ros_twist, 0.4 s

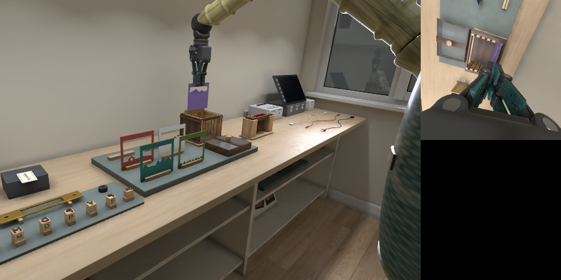R 903 -506 281, -1 0 -100, 98 -21 0, 1. Camera 266 543 424, 45 -84 -32, -87 -49 7

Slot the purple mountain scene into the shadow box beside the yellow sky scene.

twist: {linear: {x: -0.002, y: -0.002, z: -0.017}, angular: {x: 0.00, y: 0.00, z: 0.00}}
gripper: {position: 0.000}
